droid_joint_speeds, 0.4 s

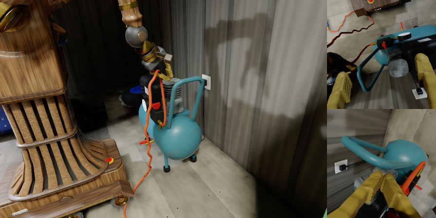R joints 130 5 3 119 -18 26 -78, 504 -198 592, 57 20 -79, -81 1 -58, 0. L joints 116 3 82 81 116 88 -104, 427 -59 789, 0 0 -100, 0 100 0, 100. Torso joints 98. Camera 200 -886 798, 33 84 -42, 91 -40 -8

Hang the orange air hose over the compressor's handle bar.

[0.06, 0.01, 0.06, -0.07, -0.03, -0.21, 0.05, 1.00, 0.00, 0.00, 0.00, 0.00, 0.00, 0.00, 0.00, 0.00, 0.000]
